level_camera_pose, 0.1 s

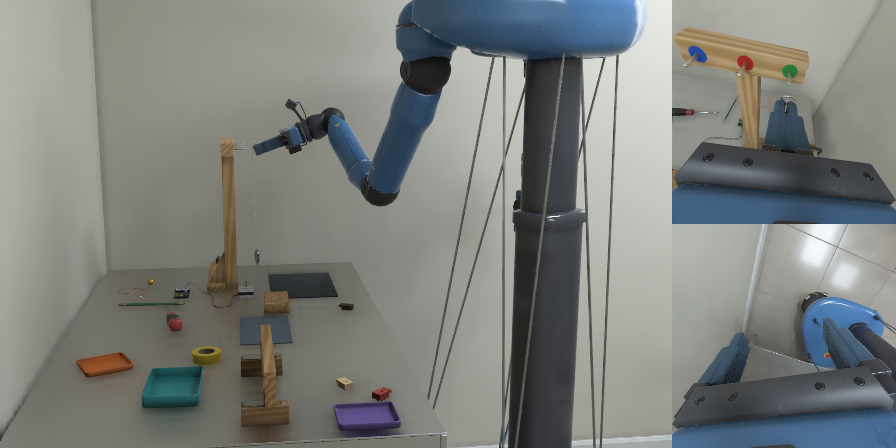R 591 512 2500, 1 100 5, 59 4 -81, 94. L -220 245 2368, -93 35 -10, -10 0 99, 3. Base. Camera 1430, 0 19 98, 100 1 0
R648628875501600505559504419094 L445561842407535490490500599003 B500500500

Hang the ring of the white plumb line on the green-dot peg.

L442562842407535490490500599004
